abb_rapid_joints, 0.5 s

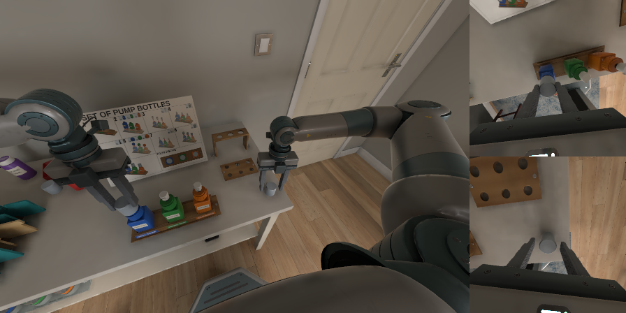R joints 83 60 -95 133 -94 84 -91, 420 -274 837, -13 4 -99, -27 -96 0, 67. L joints 103 46 -93 131 -73 90 -101, 435 197 978, -13 1 -99, -10 -99 0, 42. Torso joints 658. Base. Camera 153 -26 1383, 64 -22 -74, -32 -95 1
T_ROB_R: MoveAbsJ [83.0,60.2,-95.5,133.3,-93.6,84.0,-91.3], vmax, fine, tool0;
T_ROB_R: g_MoveTo 66.5;
T_ROB_L: MoveAbsJ [103.0,46.3,-93.3,131.4,-72.9,89.9,-101.2], vmax, fine, tool0;
T_ROB_L: g_MoveTo 42.1;
Set_torso [657.9];
Set_base [0.0,0.0,0.0];

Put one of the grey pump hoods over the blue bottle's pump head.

T_ROB_L: MoveAbsJ [102.2,46.3,-93.6,131.6,-73.9,89.6,-101.0], vmax, fine, tool0;
T_ROB_L: g_MoveTo 37.6;
Set_base [0.1,0.0,0.0];
